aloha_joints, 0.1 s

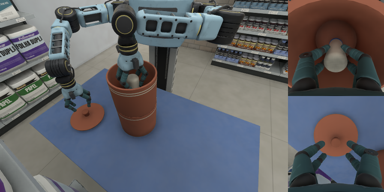R joints 97 43 -113 79 -82 73 80, 549 -271 103, 0 0 -100, -68 73 0, 52, tips 19 -34 131, 19 34 131, -19 34 131, -19 -34 131. L joints 99 14 -85 79 -84 98 -152, 490 10 263, 1 0 -100, -79 62 -1, 24, tips 20 19 129, 19 -21 130, -19 -23 130, -19 21 130. Torso joints 645. Base. Camera 838 194 596, -64 -26 -72, -33 94 -5
[1.720, 0.240, -1.483, 1.378, -1.457, 1.711, -2.655, 0.21, 0.020, 0.019, 0.129, 0.019, -0.021, 0.130, -0.019, -0.023, 0.130, -0.019, 0.021, 0.130, 1.687, 0.757, -1.969, 1.371, -1.425, 1.277, 1.400, 0.46, 0.019, -0.034, 0.131, 0.019, 0.034, 0.131, -0.019, 0.034, 0.131, -0.019, -0.034, 0.131, 0.645, 0.000, 0.000, 0.000]

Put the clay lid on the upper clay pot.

[1.705, 0.235, -1.483, 1.372, -1.471, 1.713, -2.946, 0.08, 0.019, -0.009, 0.115, 0.019, 0.023, 0.101, -0.019, 0.020, 0.103, -0.019, -0.022, 0.101, 1.686, 0.754, -1.968, 1.365, -1.423, 1.278, 1.397, 0.47, 0.018, -0.034, 0.132, 0.019, 0.034, 0.131, -0.019, 0.034, 0.131, -0.019, -0.034, 0.131, 0.645, 0.000, 0.000, 0.000]
